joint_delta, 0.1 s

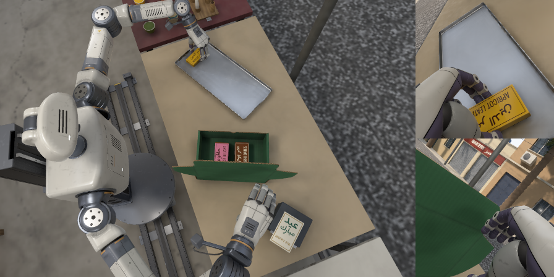R joints 79 64 -38 95 112 -65 -19, 562 -273 284, 36 43 -83, 52 65 56, 64, tips 15 7 124, 21 86 126, 4 87 125, -12 87 122, -27 89 109. L joints 106 77 -105 81 127 -73 -52, 514 446 24, -11 -9 -99, -61 80 0, 45, tips 15 -15 124, 24 -75 125, 7 -74 125, -10 -40 61, -21 -40 55. Torso joints 510. Base. Camera 452 -320 1029, 2 32 -95, 98 -20 -4

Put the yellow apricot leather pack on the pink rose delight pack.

R500500500500500500500501t500500500i500500500m500500500r500501500l499500500 L520497517495493469520485t501487498i499506499m500507498r500500498l500501499 B500500500
